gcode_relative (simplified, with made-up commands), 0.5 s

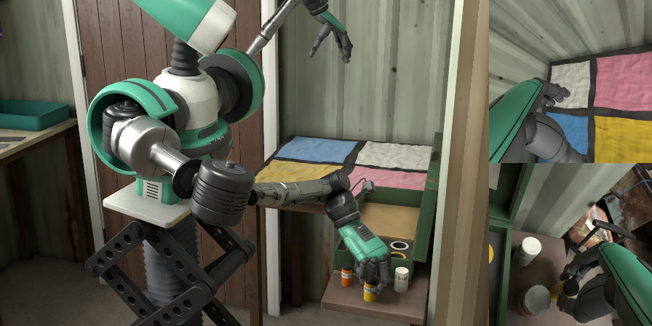R 510 -52 820, 0 0 -100, 91 -42 0, 19, tips 15 28 125, 25 61 126, 6 62 125, -10 40 59, -21 39 53. L 191 590 1172, -15 -13 -98, -76 -62 20, 96, tips 15 12 123, 21 -106 124, 4 -106 125, -13 -107 122, -28 -104 102. Base. Camera 770 -1115 1487, -43 83 -34, 89 45 -3

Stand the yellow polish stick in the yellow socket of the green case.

T1 G91 G1 X0.0 Y0.1 Z42.0 A-0.1 B0.4 C-1.5 S4.2
T1 M100 (ring) 0.1 0.6 -1.5
T1 M100 (little) -0.5 1.0 -0.8
